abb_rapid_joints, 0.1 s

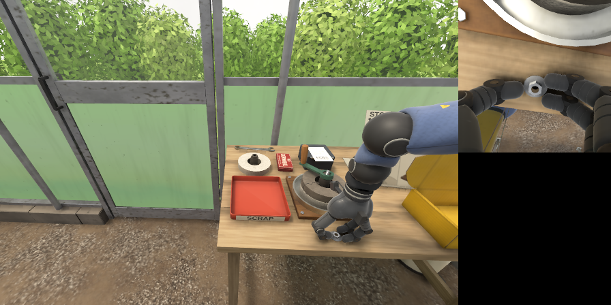R joints 127 50 -128 138 -69 10 -109, 525 -276 803, -1 0 -100, 19 -98 0, 25, tips 0 -26 159, 15 21 160, -15 21 160. Torso joints 495. Base. Head 7 32. Camera 143 5 1332, 84 10 -54, 12 -99 0
MoveAbsJ [127.1,50.5,-127.6,137.9,-68.9,9.9,-109.2], vmax, fine, tool0;
g_MoveTo 24.6;
Set_thumb [0.0,-25.9,159.1];
Set_index [15.2,21.4,159.9];
Set_middle [-15.2,20.9,159.8];
Set_torso [494.8];
Set_base [0.0,0.0,0.0];
Set_head [6.9,32.4];

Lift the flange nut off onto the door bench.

MoveAbsJ [128.9,50.7,-126.5,138.0,-70.0,12.4,-109.2], vmax, fine, tool0;
g_MoveTo 36.4;
Set_thumb [0.0,-29.9,158.1];
Set_index [15.2,28.8,160.0];
Set_middle [-15.2,29.3,159.9];
Set_base [0.0,-0.1,0.0];
